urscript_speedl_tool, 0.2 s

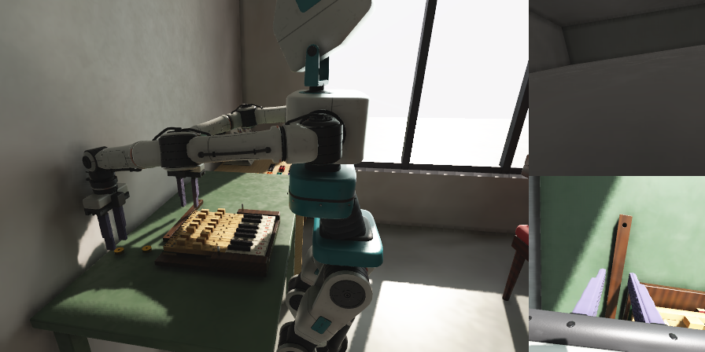R -294 479 1011, 0 100 0, 99 0 -17, 40. L -452 478 751, 0 100 0, 18 0 98, 44. Base. Camera 525, 0 34 94, 100 1 0

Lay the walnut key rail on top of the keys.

speedl(in_tool([0.000, 0.000, 0.091, 0.00, 0.00, 0.00]), a=5) # right
rq_move(176) # right
speedl(in_tool([0.000, 0.000, 0.000, 0.00, 0.00, 0.00]), a=5) # left
rq_move(168) # left
set_base([0.000, 0.000, 0.00])
